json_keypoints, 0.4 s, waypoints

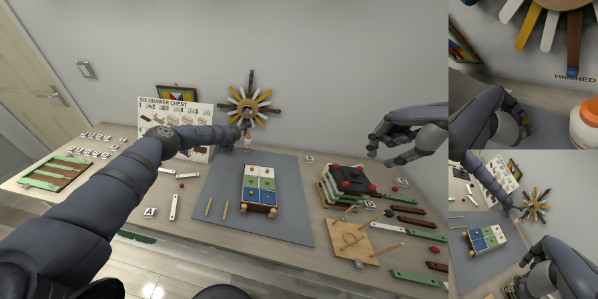R 420 -250 365, 0 0 -100, 82 57 0, 7, tips 15 31 124, 15 62 125, 6 44 75, -10 40 66, -21 39 60. L 761 129 27, 19 -18 -97, -69 -72 0, 3, tips 15 -34 124, 15 -60 126, 6 -44 68, -10 -40 60, -21 -40 54. Base. Head 13 42. Camera 132 18 581, 73 17 -66, 22 -98 0
{"right": {"points": [419.8, -249.9, 485.5, 408.9, -257.2, 365.4, 430.6, -242.1, 365.5], "thumb": [15.2, 31.2, 124.0], "index": [15.3, 61.6, 125.5], "middle": [6.3, 43.9, 74.7], "ring": [-10.0, 40.1, 65.8], "little": [-21.4, 38.9, 59.7]}, "left": {"points": [738.9, 149.8, 142.8, 753.6, 120.3, 26.8, 769.3, 136.7, 26.8], "thumb": [15.0, -34.3, 124.5], "index": [15.5, -60.0, 125.7], "middle": [6.2, -44.0, 68.1], "ring": [-9.7, -39.9, 59.9], "little": [-21.2, -39.8, 54.4]}, "base": [0.0, 0.0, 0.000], "head": [0.223, 0.726]}

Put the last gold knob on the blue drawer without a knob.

{"right": {"points": [419.9, -249.5, 485.8, 408.6, -257.0, 365.9, 430.6, -241.8, 365.8], "thumb": [15.1, 31.1, 124.0], "index": [15.2, 62.0, 125.5], "middle": [6.2, 43.8, 74.6], "ring": [-10.1, 40.0, 65.8], "little": [-21.4, 39.5, 59.3]}, "left": {"points": [709.7, 130.2, 186.2, 721.1, 99.8, 70.2, 737.1, 112.3, 70.3], "thumb": [15.9, -44.7, 121.8], "index": [16.5, -50.2, 122.7], "middle": [6.2, -44.1, 64.5], "ring": [-9.8, -41.1, 57.7], "little": [-21.3, -40.8, 51.9]}, "base": [0.1, 0.0, 0.000]}
